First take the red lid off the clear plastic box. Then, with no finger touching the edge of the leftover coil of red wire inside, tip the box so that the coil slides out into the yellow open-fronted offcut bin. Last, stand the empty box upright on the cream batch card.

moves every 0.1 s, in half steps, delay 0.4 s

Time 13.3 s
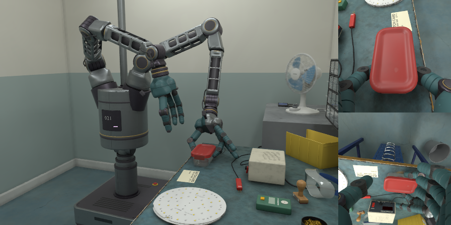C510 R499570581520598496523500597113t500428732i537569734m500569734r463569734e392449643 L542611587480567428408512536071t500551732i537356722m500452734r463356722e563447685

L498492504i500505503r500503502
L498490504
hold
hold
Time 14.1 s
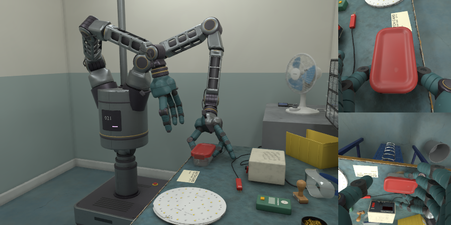C510 R499570581520598496523500597113t500428732i537569734m500569734r463569734e392449643 L542610587481567428408512536071t500551732i537367729m500452734r463365728e562446685

R506498504500496500500 L500490502498502500500i500505502r500504502
R514502507500492500500 L500486502498508500500i500506503r500506503
R522506509500490500500 L500484502500514500500r500504502
R528508511500488500500 L504484504500522500500r500503501
R532508511498486500500 L504488506500528500500r500503501
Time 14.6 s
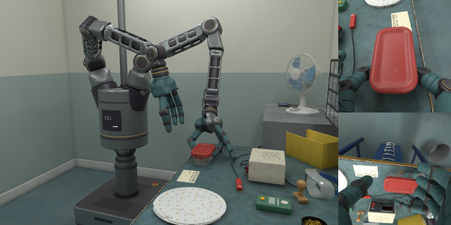C510 R499570581520598496522499598113t500428732i537569734m500569734r463569734e392449643 L542609588480566428408512537071t500551732i537371730m500452734r463366728e562445685

R532508511498486500500 L504494506500534500500
R532510511498486500500 L502496506500538500500r500504501
R530510509498486498500 L504496506500538500500
R532510511500486498500 L502496506500536500500
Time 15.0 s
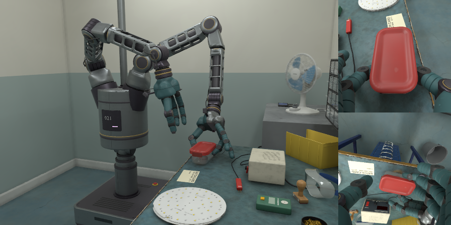C510 R504572582520598498513499599113t500428732i537569734m500569734r463569734e397453643 L542607588470566431414512549071t500551732i537375732m500453734r463371731e561444685

R532508511500486500500 L502496504500536500500
R532506511500486500500 L502496504500536500500
R532508511498486500500 L504496504500538500500
R532510511498486498500 L502494504500536500500
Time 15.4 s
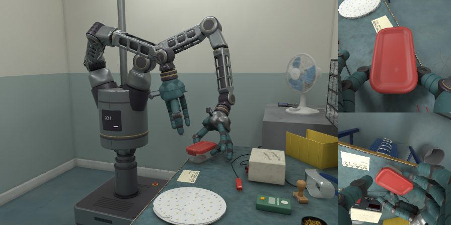C510 R511575584521598500503499600113t500428732i537569734m500569734r463569734e402458643 L543607589453566441430512570070t500551732i537376733m500453734r463376732e560446677

R532510511498486498500 L500496502500536498500
R530510509498486500500 L500498502500534498500
R532508511498486500500 L498502502500530500500
R532508511500486498500 L500506502500524500500
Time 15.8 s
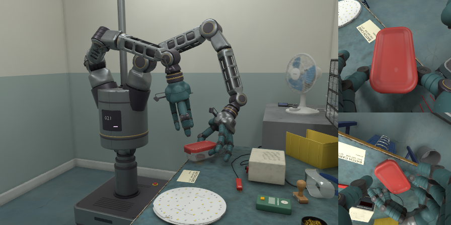C510 R518577586520598502493499600113t500428732i537569734m500569734r463569734e409464644 L543607590439566456451512586070t500551732i537376733m500453734r463376732e559451668

R528508511500488498500 L500508502500516500500
R524506509498490498500 L498508500498510500500
R516502509498494500500 L498506504498506500500
R508498506498496500500 L498504504
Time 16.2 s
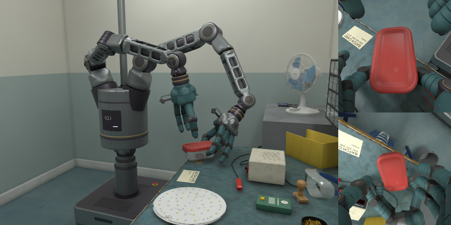C510 R525580587520598504482499598113t500428732i537569734m500569734r463569734e416470645 L543608591431566471471512595070t500551732i537376733m500453734r463376732e558457662

L498498502
hold
hold
hold
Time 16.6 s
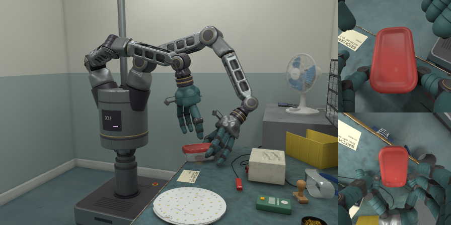C510 R528581588520598505477499597113t500428732i537569734m500569734r463569734e420473647 L543610591429566474476512596070t500551732i537376733m500453734r463376732e558461660

hold
hold
R500496504
hold
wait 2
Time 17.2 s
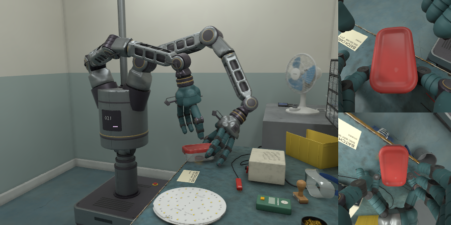C510 R529581588520598505476500597113t500428732i537569734m500569734r463569734e420473647 L543610591430566474476512596070t500551732i537376733m500453734r463376732e558461660

R498502504
R498510504
R500524504
R500536502
R498546502
R498554502
R498552502
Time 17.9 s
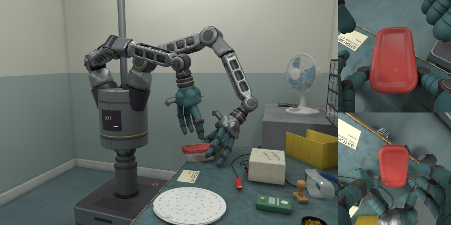C510 R529583589520598505476500597113t500428732i537569734m500569734r463569734e421475647 L543610591430566474476512596070t500551732i537376733m500453734r463376732e558461660

R498548502
R498536504
R498526504
R498514504
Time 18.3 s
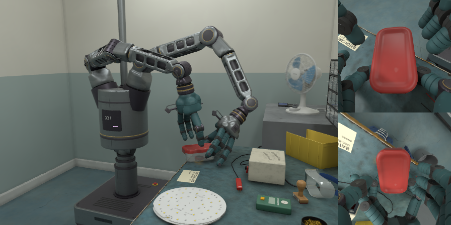C510 R529594588520598506476499597113t500428732i537569734m500569734r463569734e423481647 L543610591430566474476512596070t500551732i537376733m500453734r463376732e558461660

R498506504
hold
hold
Rt500505500i500494500m500494500r500494500
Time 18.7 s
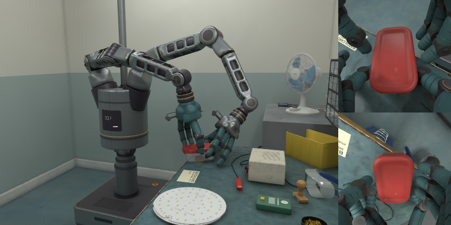C510 R529602588520598505476499597113t500428732i537569734m500569734r463569734e423485646 L543610591430566474476512596070t500551732i537376733m500453734r463376732e558461660

Rt500511500i500489500m500489500r500489500
Rt500512500i500488500m500488500r500488500
Rt500512500i500488500m500488500r500488500
Rt500499500i500488500m500488500r500488500
Rt500511498i500496499m500496499r500496499
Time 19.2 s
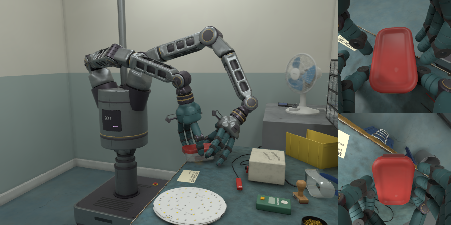C510 R529602588520598505476500597109t500429732i537566734m500566734r463566734e423485646 L543610591430566474476512596070t500551732i537376733m500453734r463376732e558461660

Rt500525496i500492499m500492499r500492499
Rt500537493i500489498m500488498r500488498
Rt500534494i500486498m500486498r500486498
Rt500534493i500483497m500483497r500483497
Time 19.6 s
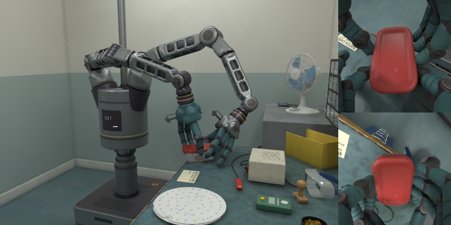C510 R529602589520598505476500597094t500434732i537555735m500555735r463555735e423485646 L543610591430566474476512596070t500551732i537376733m500452734r463376732e558461660

hold
hold
R498494504
R498490504
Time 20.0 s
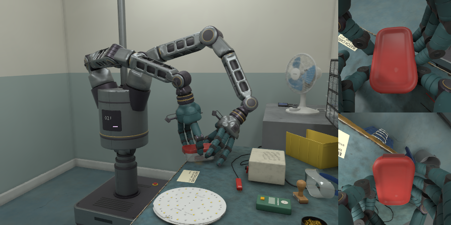C510 R529602588520598505476500597091t500438732i537557735m500557735r463557735e423485646 L543610591430566474476513596070t500551732i537376733m500452734r463376732e558461660

R498484504
R498476504
R498470504
R498464504
R498462502
R498462502e506504502
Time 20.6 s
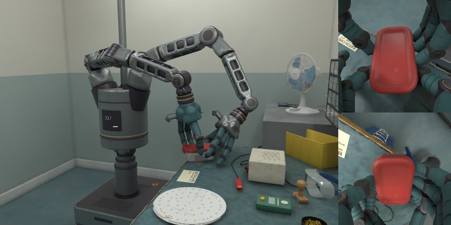C510 R529602588520598505477500597091t500438732i537557734m500557735r463557735e423484646 L543610591429566474476513596070t500551732i537376733m500453734r463376732e558460660

R498464504
R498472504
R498484504
hold
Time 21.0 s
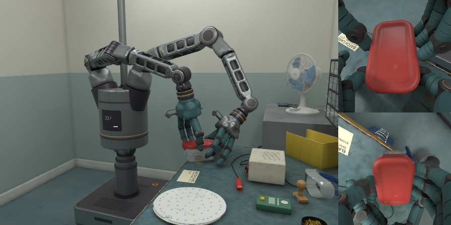C510 R529595588520598505477500597091t500438732i537557734m500557735r463557735e422480646 L543610591430566474476512596070t500551732i537376733m500452734r463376732e558461660

hold
hold
R498488504500502500500 L502494504
R498478504500504500500 L508492504
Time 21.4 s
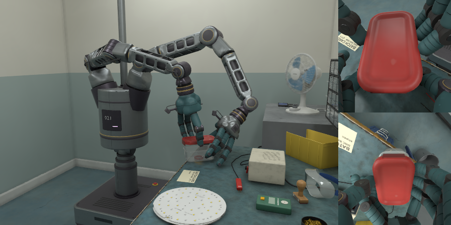C510 R529591588520598505476500597091t500438732i537557734m500557735r463557735e421479646 L543610591430566474476512596070t500551732i537376733m500452734r463376732e558461660

R498462504500506500500 L524486509
R498450504500510500500 L544480514
R500446504500514500500 L569474521500498500500
R502452504500516500500 L587468525500496500500
R504468504500518500500 L599466528500492500500
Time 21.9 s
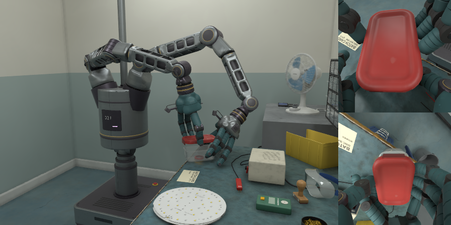C510 R529589588520598505478500598091t500438732i537557734m500557735r463557735e420477646 L544610591430566474476512596070t500551732i537376733m500452734r463376732e558461660

R506482504502520500500 L603466528500488500500
R506492506502522500500 L601466530500482502500
R508496506500522500500 L595466530498478502500
R508496506500520500500 L587462529498472500500
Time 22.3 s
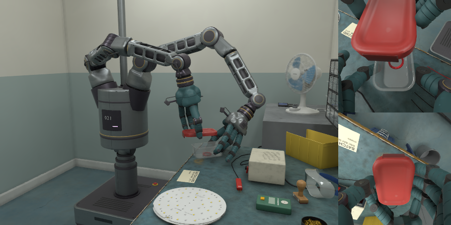C510 R529580588521598502488500599091t500438732i537557734m500557735r463557735e419469647 L559605595430567473475512596070t500551732i537376733m500452734r463376732e561462664

R506496504500520500500 L577458529498468500500
R506500502500520500500 L569456529500464500500
R510508504498520500500 L563458528500462500500
R516522507498518500500 L557456524498460498500
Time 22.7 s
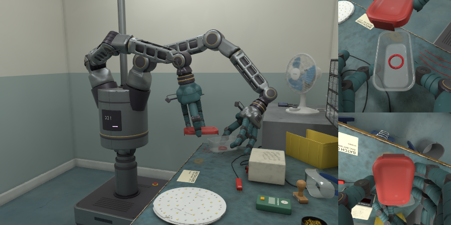C510 R531579589521598500504499600091t500438732i537557734m500557735r463557735e420467648 L579599600434566465463512592070t500551732i537376733m500452734r463376732e565464672

R520534507498518500500 L551456522498460500500
R520544505498516500500 L541456516500460500500
R524550505498514498500 L536456509500462500500
R522552505498514498500 L528458505500462500500
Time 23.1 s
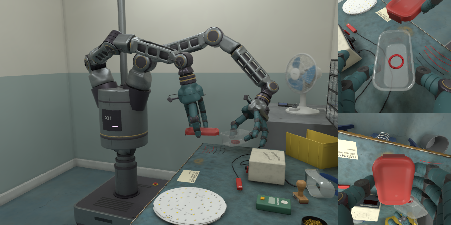C510 R533581589520598497518499598091t500438732i537557734m500557735r463557735e423468650 L594591605445566449441512580070t500551732i537376733m500452734r463376732e565455681

R518554505498514498500 L526458505500462500500
R516556505498510500500 L522458503500462500500
R512558504498506500500 L522458503498464500500
R504560504 L522460503500464500500
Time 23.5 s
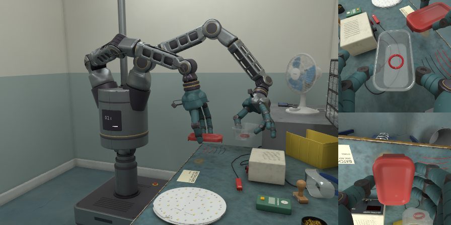C510 R538591589520598495529499596091t500438732i537557734m500557735r463557735e430475652 L603583607462566436421512559070t500551732i537376733m500452734r463375732e562442688

R500554502 L524460501500462500500
R498540502 L522458499500462500500
R498526502 L522460503500462500500
R498512504 L522464505502464500500
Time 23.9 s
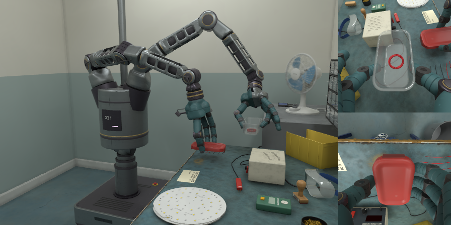C510 R541603589518598494536499593091t500438732i537557734m500557735r463557735e436485654 L609576607481566428407512535070t500551732i537376733m500452734r463375732e556430692

R498506504498502498500t500525495i500487498m500487498r500487498 L520466505504464500500
Rt500509499i500496500m500496500r500496500 L520470503506464500500
Rt500499500i500501500m500501500r500501500 L518474505508464498500
Rt500499500i500502500m500502500 L520476505510462498500
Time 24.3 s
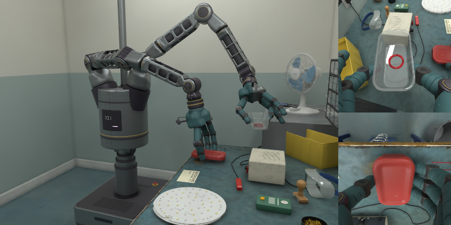C510 R541611589519598494536499593091t500438732i537557734m500557735r463557735e436490655 L615569607502567426401512508070t500551732i537376733m500452734r463375732e548419693

Rt500499500i500502501m500502500r500502500 L520476507510462498500
Rt500499500i500503501m500502500r500502500 L520474505508464498500
Rt500495500i500509501m500507500r500507500 L520476507508464498500
Rt500491500i500514501m500510500r500510500 L520476505510464500500
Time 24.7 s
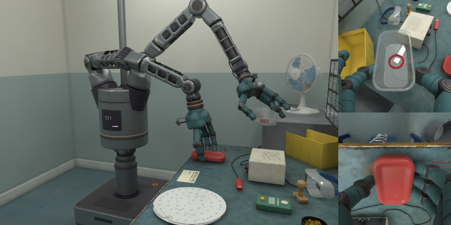C510 R541612589519598494537499593095t500435732i537557734m500558735r463558735e436490654 L620564607522570432402513482070t500551732i537376733m500452734r463375732e540411691

Rt500491500i500516501m500508500r500508500 L518478505510464500500
R500502506t500497500i500515501 L516480503508470498500e479494471
Rt500501500i500512501 L510486502506476500500
Ri500510500 L510490506506480500500
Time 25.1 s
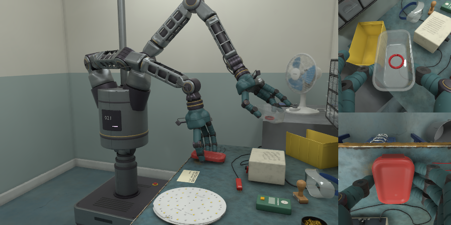C510 R541612589519598494537499593102t500432732i537559734m500563735r463563735e436490654 L625560609539574445411515458070t500551732i537376733m500452734r463375732e532405688

L510490504504482500500t500476494m500541487
Ri500506500 L508490502504482500500
L510490504504482502500
Ri500503501 L508492504504482502500
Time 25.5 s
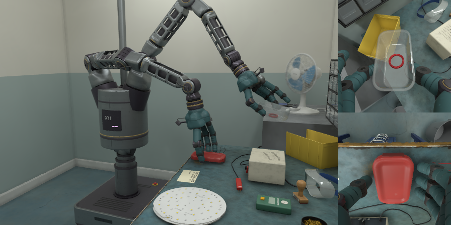C510 R541611589519598494536499593113t500427732i537570734m500568735r463568735e436490654 L628558610548577458421516441070t500551732i537376733m500452734r463375732e527403683

L510492508504480502500
Ri500502501 L506494504504480502500
Ri500502501 L508494504506478502500
Ri500501501 L510494504506478502500
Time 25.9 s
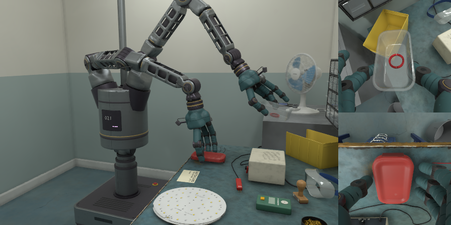C510 R541612589519598494537499593112t500428732i537573734m500568735r463568735e436490654 L630557611551579466429517432070t500551732i537376733m500453734r463375732e523402676

Ri500500501 L512492502506474502500
L514494509508468504500
L516492507508464506500e483534429
Ri500499500 L518492509508462506500e494536440
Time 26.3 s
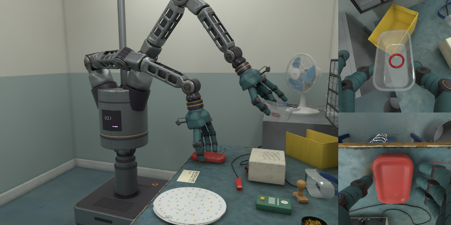C510 R541611589519598494537498593112t500428732i537572735m500568735r463568735e436490654 L632557612553581476439517422070t500551732i537376733m500453734r463375732e517403666

L518494509508464504500e504538450
L514494507508470502500e509538460
Ri500499500 L510494506506476502500e515532473
L506496506504484502500e515524483
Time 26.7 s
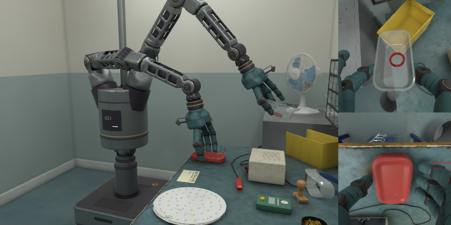C510 R541611589519598494537498593112t500428732i537571735m500568735r463568735e436490654 L634556613552585492457518411070t500551732i537376733m500453734r463375732e513407655

Ri500498501 L504494506502492500500
hold
Ri500497501
L498496502
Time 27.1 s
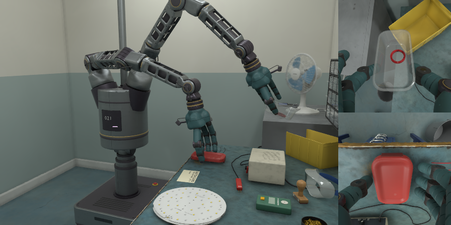C510 R541612589519598494537498593112t500428732i537571734m500568735r463568735e436490654 L637556615549587506476521405070t500551732i537376733m500453734r463375732e515412650

Ri500497500
Ri500496500 L500496502
hold
L500496502
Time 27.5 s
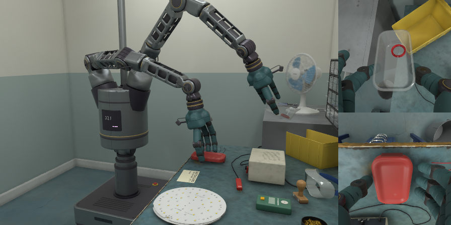C510 R541611589519598494537498593112t500428732i537570735m500568735r463568735e436490654 L637556615549587508478522405070t500551732i537376733m500453734r463375732e515412650

L500496502
hold
Ri500496500
hold
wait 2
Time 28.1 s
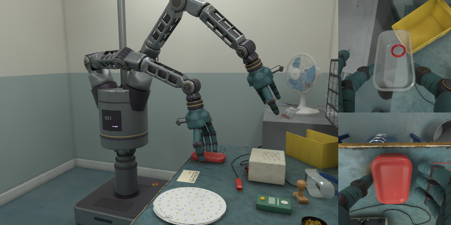C510 R541612590519598495537498593112t500428732i537569734m500568735r463568735e436490654 L638556615549587508478521405070t500551732i537376733m500453734r463375732e515412649

Ri500496501 Le516506505
Le521504515
L500496504e525504519
Le525506519
Ri500495500 Le523504519
Le523506517
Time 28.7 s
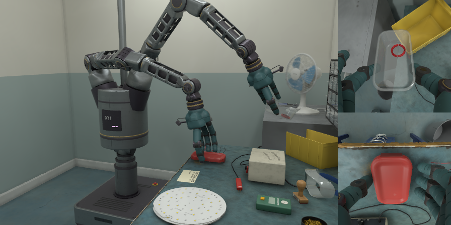C510 R541612590519598495537498593112t500428732i537570735m500568735r463568735e436490654 L638556615549587508478522405070t500551732i537376733m500453734r463375732e516412651

L498494502498500500500e525506517
Le525506519
Le525506519
L498496504e525508517
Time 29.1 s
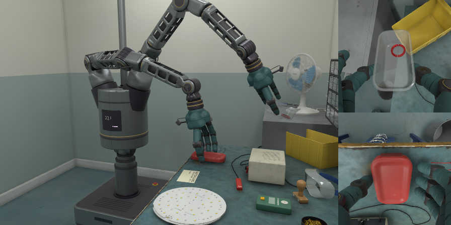C510 R541612590519598495537498593112t500428732i537569735m500568735r463568735e436490654 L638556615549586508478522405070t500551732i537376733m500453734r463375732e520411656

R498500500 Le523510515
R496490500 L500496502502502500500
R494476502 L502496502504506496500e514512499
R490450504i500498500 L506496502510512492500
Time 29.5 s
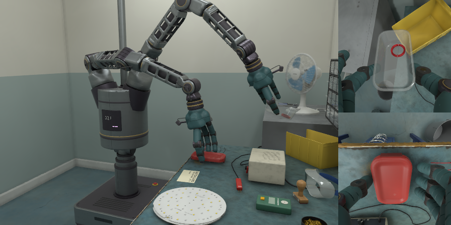C510 R541612590519598495537498593112t500428732i537569734m500568735r463568735e436490654 L638556615550586508478522405070t500551732i537376733m500453734r463375732e523411660

R482426505i500502500 L508496504516516489500
R466416501500502500500i500503500 L512496504522520487500
R446422498502506502500i500503500e455442482 L512498504525522485500
R424438493504510504500 L514500505527522483500
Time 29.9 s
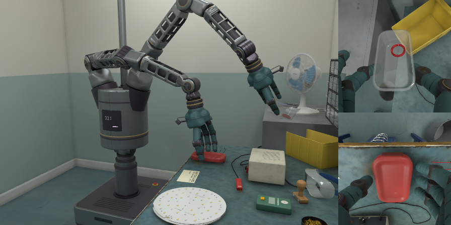C510 R540608590519598493537499593112t500428732i537565735m500568735r463568735e434485653 L639556615552585509475526407070t500551732i537376733m500453734r463375732e525411662

R408450487504514504500 L514498505527522481500
R399460482506516504500i500501500 L516498505525522481500
R395464482506516504500 L516498507525522481500
R393466482506516506500 L516498507527524483500
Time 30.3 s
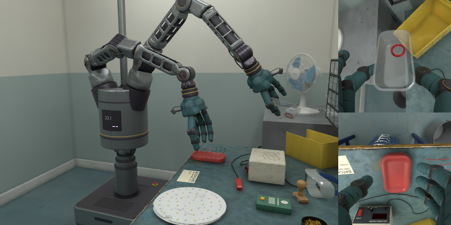C510 R531593589519598491541501591112t500428732i537568735m500568735r463568735e423468649 L642556616561578515464543417070t500551732i537376733m500453734r463375732e523413656

R393466482506516506500 L514498505527524483500
R393466482506516506500 L516498505527522481500
R393466482506516506500 L514500507525522481500
R391468480506516506500 L514500507525524483500
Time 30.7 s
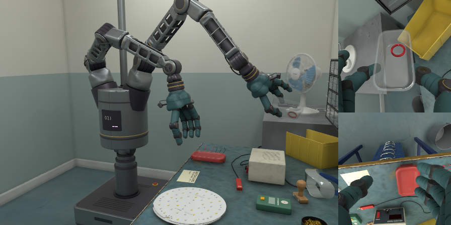C510 R510587585517598490551500586112t500428732i537568735m500568735r463568735e408455646 L646556616572567517458562434070t500551732i537376733m500453734r463375732e520417648

R393466480506516506500 L518498509527522483500
R393466482506516506500 L518500507529520483500
R393466482506516506500 L518500503529518485500
R393468480506516506500 L518498501530516487500
